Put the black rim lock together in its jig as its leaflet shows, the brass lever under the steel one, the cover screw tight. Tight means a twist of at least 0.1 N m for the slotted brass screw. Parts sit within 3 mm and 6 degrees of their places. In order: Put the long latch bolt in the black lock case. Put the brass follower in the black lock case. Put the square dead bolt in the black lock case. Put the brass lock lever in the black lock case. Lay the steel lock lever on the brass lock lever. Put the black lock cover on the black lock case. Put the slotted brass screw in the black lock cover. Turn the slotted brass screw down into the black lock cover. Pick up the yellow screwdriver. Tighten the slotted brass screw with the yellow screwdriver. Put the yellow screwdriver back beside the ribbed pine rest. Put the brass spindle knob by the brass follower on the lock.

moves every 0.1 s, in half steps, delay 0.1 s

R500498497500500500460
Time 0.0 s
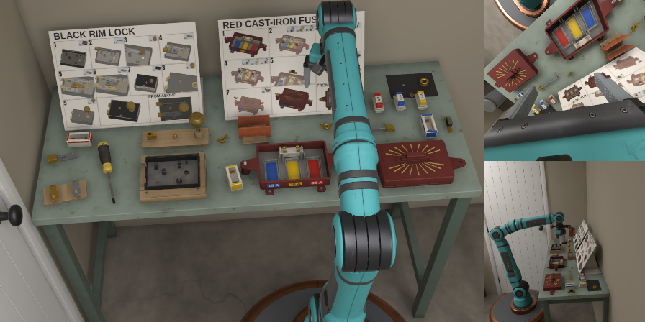C552 R545815556500600500405500531110

R502500499500498500460
R503504500500492500460
R510510503500484500460
R515520507500472500469
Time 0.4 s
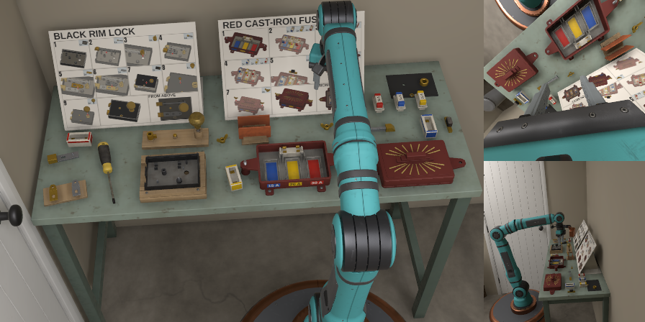C552 R546816557500600500404500528039

R524530509500458500500
R531540515500444500500
R539550519500432500500
R544556520500422500500
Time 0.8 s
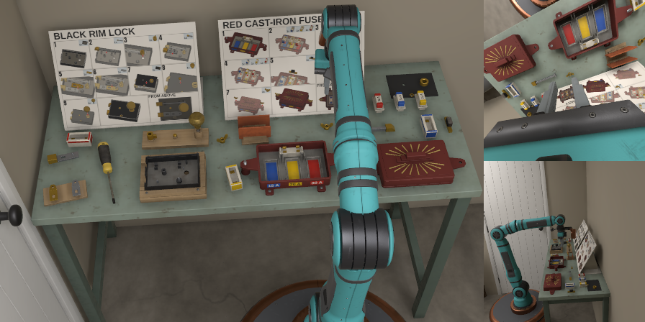C552 R550821559500600500400500501028

R545558521500420500500
R544556520500424500500
R541554519503426500500
R544556520502424499500
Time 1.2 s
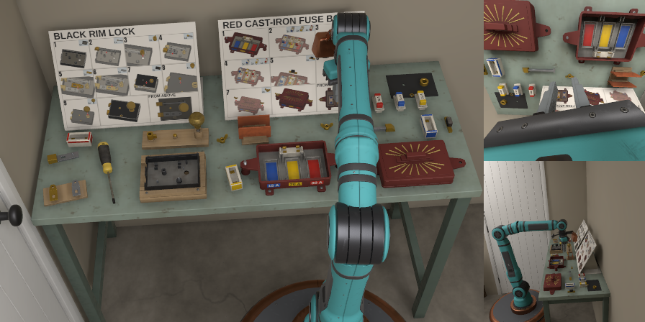C552 R557831563500600500408500460028

R544556520500422500500
R544556520500422500500
R541554519500424500500
R541552519500426500500
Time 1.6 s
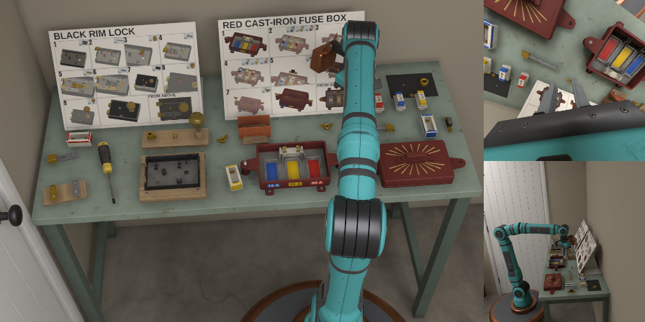C552 R563839566500600500430500429028

R543556521500424500500
R547560523500418500500
R547562523500416500500
R545560521502420499500
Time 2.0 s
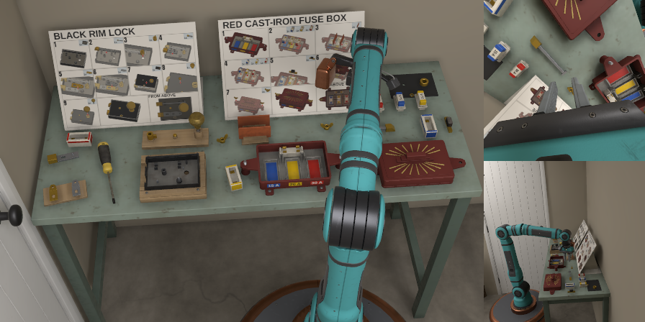C552 R571850569500600500471500404028

R537560517502432499500
R529564513500446500500
R520562507500464500500
R511554505
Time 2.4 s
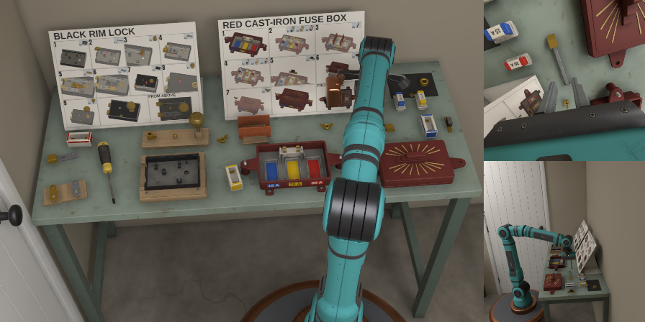C552 R576858572500600500502500400028

R504538499
hold
hold
R499500498
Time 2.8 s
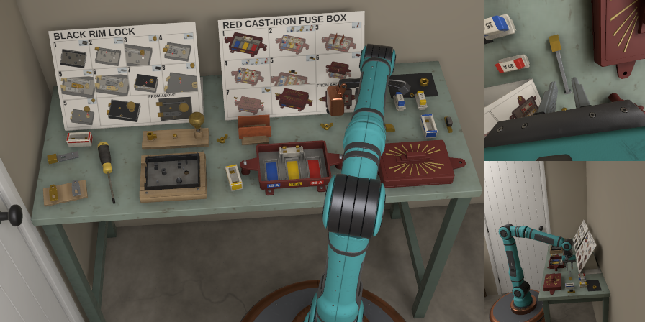C552 R577865572500600500507500400028

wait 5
R500496497
hold
hold
hold
R499500498
R499506498
R499516498
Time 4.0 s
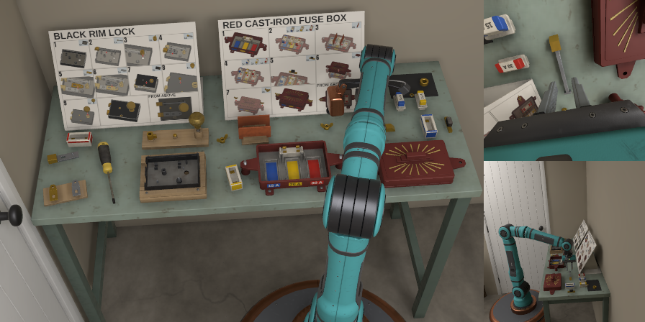C552 R577865572500600500507500400028

R500532500
R501546502
R503552500
R502548499
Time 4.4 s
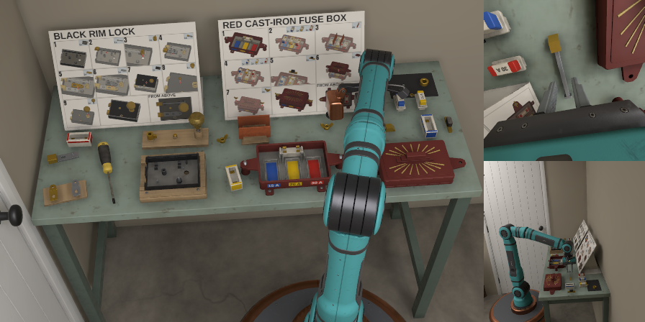C552 R577870573500600500507500400028

R500536497
R499522498
R499510498
R499504498
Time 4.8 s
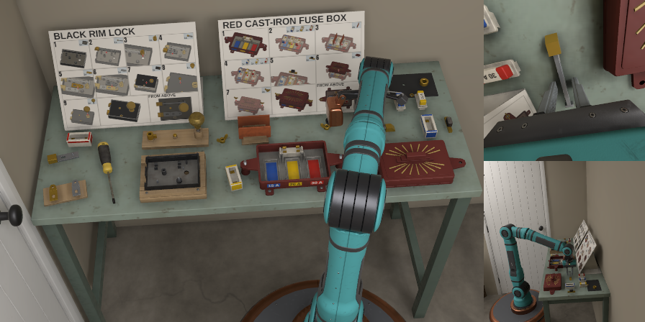C552 R577876573500600500507500400028

hold
hold
hold
R500498497500502500471
hold
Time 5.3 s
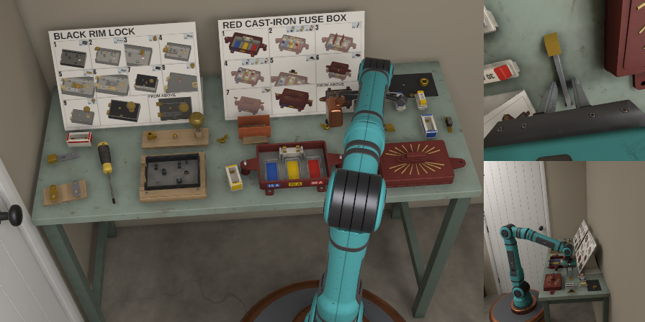C552 R577877573500600500507500400027

hold
hold
R499496498
R499490498
R499480498
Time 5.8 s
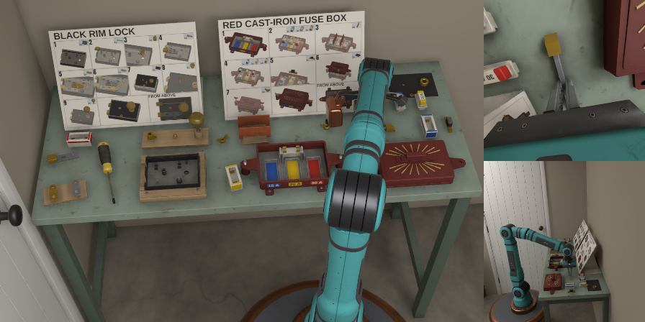C552 R577877572500600500506500400007

R500464500
R502452499
R502452499
R500460497
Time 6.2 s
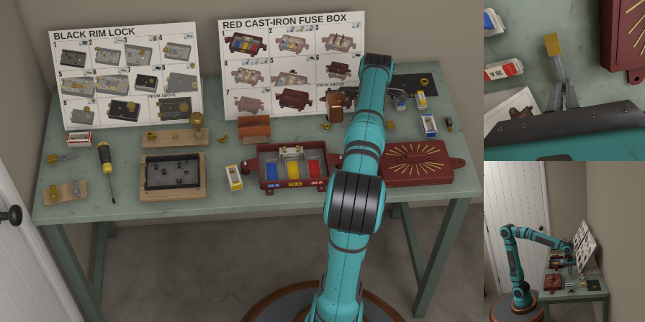C552 R577871573500600500506500400007

R499474498
hold
hold
hold
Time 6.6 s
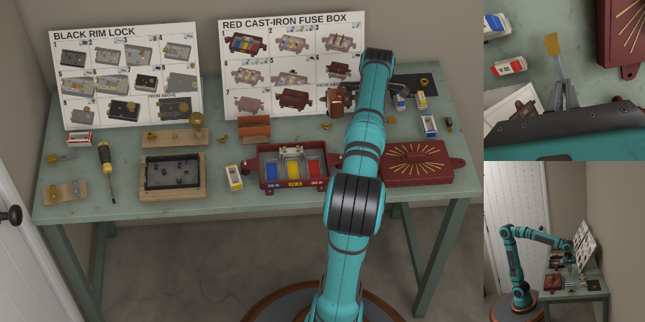C552 R577868573500600500506500400007

hold
R500486497
R498470497
R491446494500506500500
R477432492500514500500
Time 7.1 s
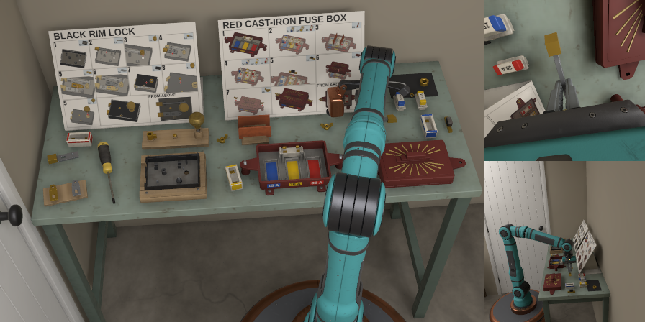C552 R577865572500600500506500400007

R453440487502530499500
R426460480502546499500
R398480473500564500500
R380490469500576500500
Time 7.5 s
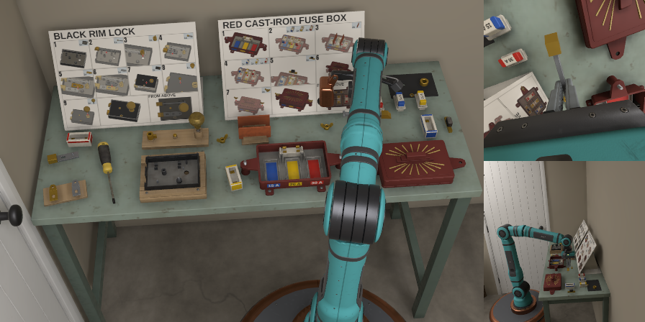C552 R569857571500600500489500401007

R369494467500584500500
R362496465501586502500
R361496463501588502500
R361496463501588502500
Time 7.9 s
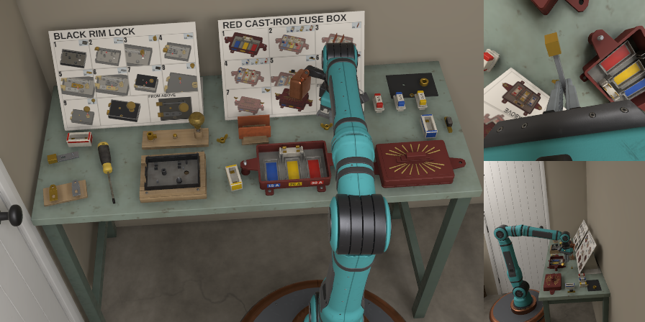C552 R546857565501600500441500419007

R370496464501584502500
R379496467501576502500
R390496469501570502500
R395498473501568502500
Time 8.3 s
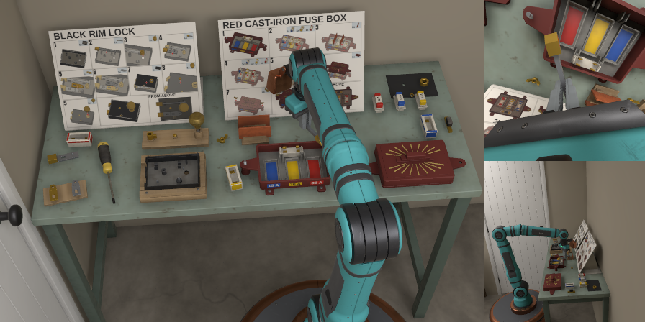C552 R529856561501600500415501447007

R389496470500572503500
R380496469498576501500
R371496466498582501500
R368496466500584500500
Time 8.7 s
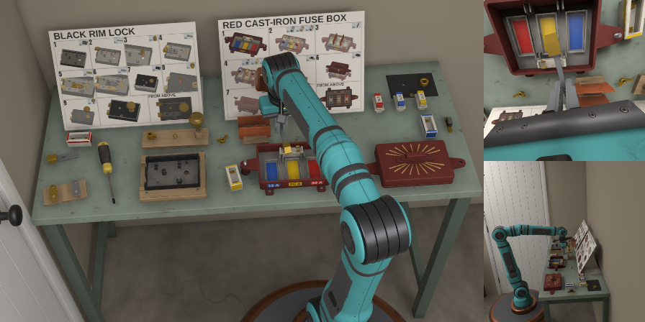C552 R508856557501600500400501490007

R376496467501578502500
R386496470501572502500
R393498469501568502500
R393498472498568501500
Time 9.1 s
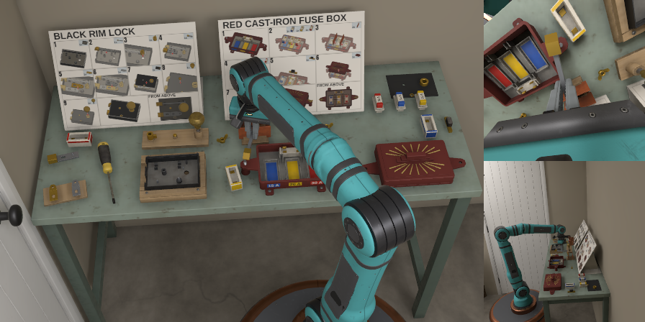C552 R491856553501600501404500527007

R384496471498574501500
R375496468498580501500
R367496464500586500500
R363496462500588500500
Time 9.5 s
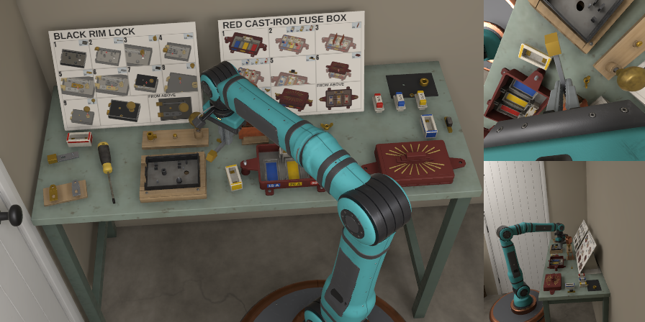C552 R473856548501600500422500563007

R363496462500588500500
R365496465500586503500
R375496465500580503500
R389498470500572503500
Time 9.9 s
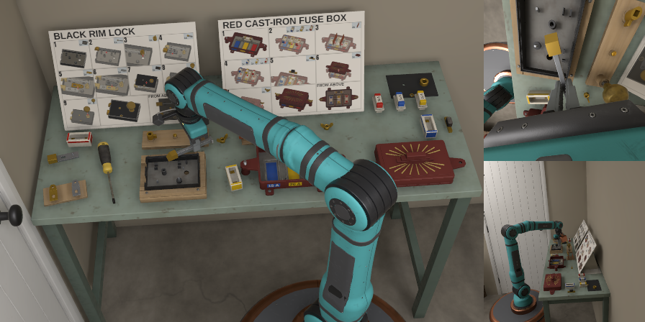C552 R449856543501600500466500594007

R412514475498558501500
R434528481498542501500
R462540488500526500500
R480538493
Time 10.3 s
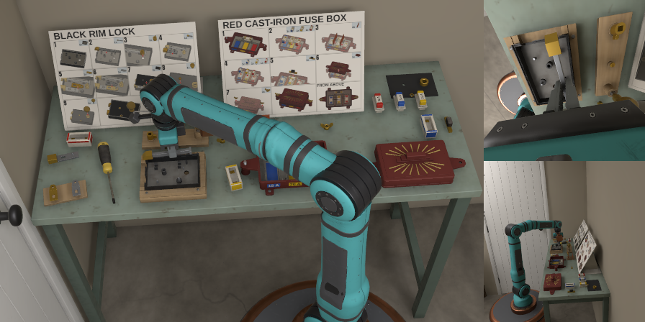C552 R437859540501600500492500600007

R495526496
hold
hold
hold
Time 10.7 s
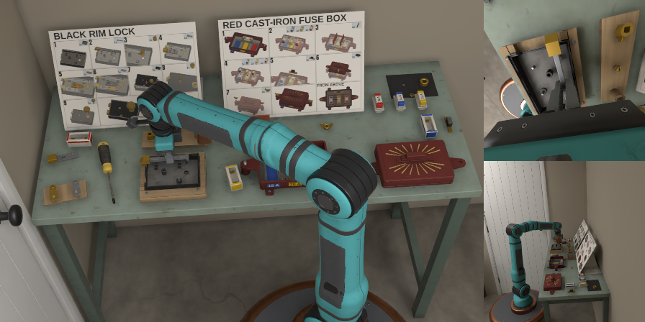C552 R436863540501600500494500600007

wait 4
R503496498
hold
hold
R502498496500500503500
R502502493
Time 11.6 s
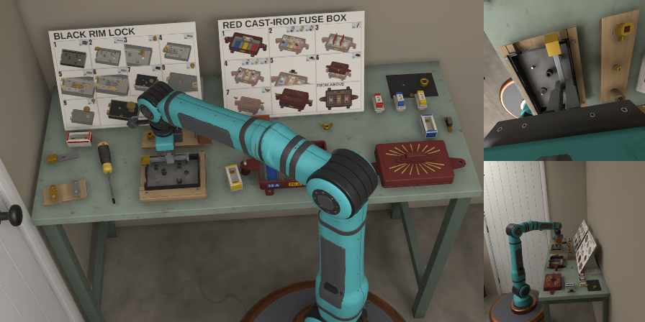C552 R436863540501600500494500600007

R503506490
R503510490
R502512493
R502512496
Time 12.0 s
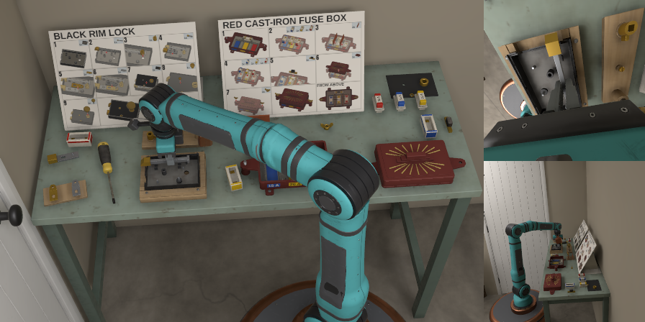C552 R436865539500600500494500600007

R502496499
hold
R502494499
hold
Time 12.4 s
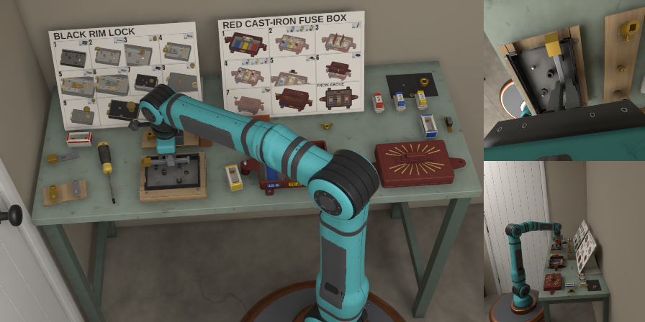C552 R436865539500600500494500600007

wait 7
R502500499500502500500
R502504499
R502510499
R502514499
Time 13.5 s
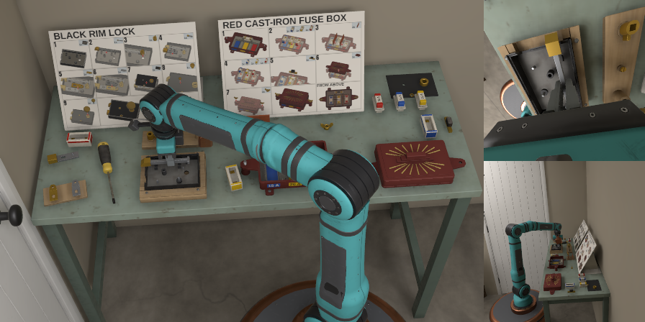C552 R436865539499600499495501600007

R502496499
hold
hold
hold
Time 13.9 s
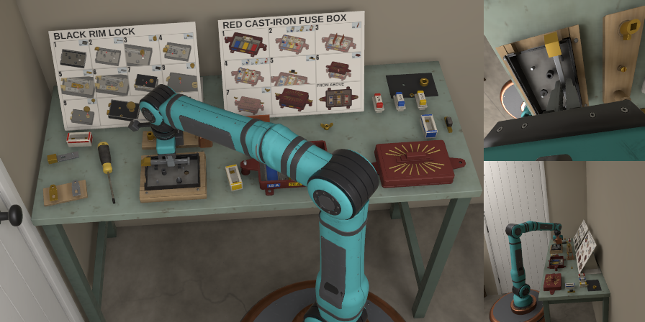C552 R436865539500600500495500600007

hold
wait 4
R500496497502500499500
R499496498
R499498498500498497500
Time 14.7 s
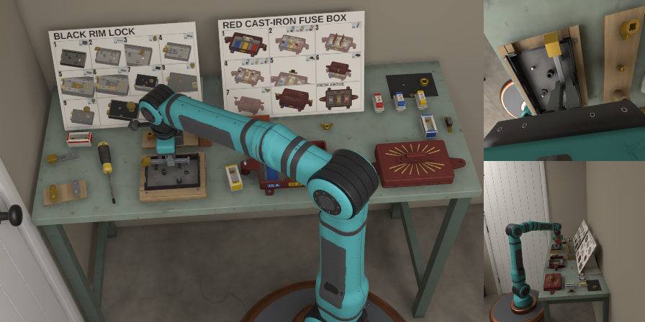C552 R436865539501600500495500600007

R500504500
R502508499
R502510499500500500500
R502510496
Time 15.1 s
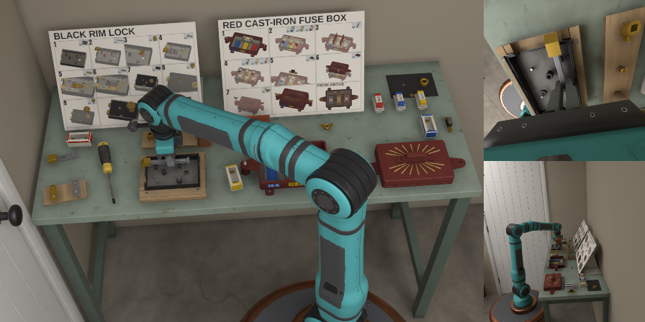C552 R436866539502600500494500600007

R500512497
R500512497
R502512499
R502510499
